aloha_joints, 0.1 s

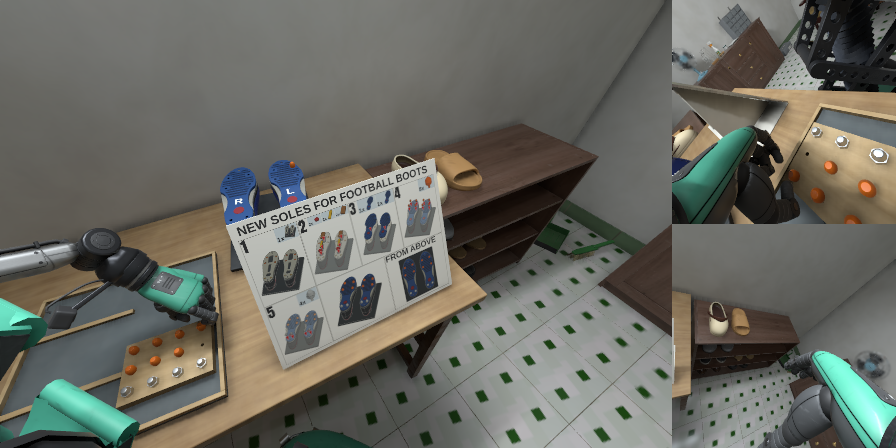R joints -2 128 37 88 117 -77 21, 480 -335 551, 0 0 -100, 100 0 0, 96, tips 15 -12 123, 21 106 124, 4 106 125, -13 107 122, -28 104 102. L joints 84 110 -112 115 124 -54 -97, 248 393 48, 0 0 -100, -20 98 0, 14, tips 17 -26 106, 17 -67 108, 7 -44 74, -10 -40 66, -22 -39 60. Torso joints 259. Base. Head 20 39. Camera 127 29 555, 66 27 -70, 34 -94 -4
[1.469, 1.916, -1.960, 2.001, 2.156, -0.946, -1.698, 0.15, 0.017, -0.026, 0.106, 0.017, -0.067, 0.108, 0.007, -0.044, 0.074, -0.010, -0.040, 0.066, -0.022, -0.039, 0.060, -0.032, 2.236, 0.641, 1.541, 2.046, -1.349, 0.360, 1.00, 0.015, -0.012, 0.123, 0.021, 0.106, 0.124, 0.004, 0.106, 0.125, -0.013, 0.107, 0.122, -0.028, 0.104, 0.102, 0.259, 0.000, 0.000, 0.000, 0.349, 0.681]

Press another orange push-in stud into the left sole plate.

[1.460, 1.875, -2.004, 1.969, 2.173, -0.899, -1.732, 0.15, 0.017, -0.026, 0.106, 0.017, -0.068, 0.108, 0.007, -0.044, 0.074, -0.010, -0.040, 0.066, -0.021, -0.039, 0.060, -0.033, 2.237, 0.641, 1.540, 2.046, -1.349, 0.360, 1.00, 0.015, -0.012, 0.123, 0.021, 0.106, 0.124, 0.004, 0.106, 0.125, -0.013, 0.107, 0.122, -0.028, 0.104, 0.102, 0.259, 0.000, 0.000, 0.000, 0.349, 0.680]
